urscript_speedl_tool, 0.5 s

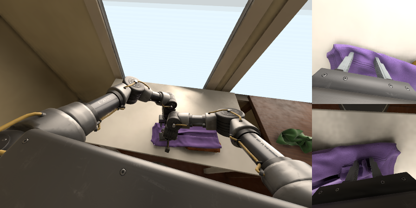R 73 761 233, -3 99 12, -100 -2 -8, 32. L 76 768 338, -1 100 -8, 100 0 -6, 60. Base. Head 14 54. Camera 787, 0 81 58, 100 0 0

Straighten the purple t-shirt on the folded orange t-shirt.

speedl(in_tool([0.000, 0.000, 0.000, 0.00, 0.00, 0.00]), a=5) # right
rq_move(204) # right
speedl(in_tool([0.000, 0.000, 0.000, 0.00, 0.00, 0.00]), a=5) # left
rq_move(116) # left
set_base([0.000, 0.000, 0.000])
set_head([0.00, 0.00])
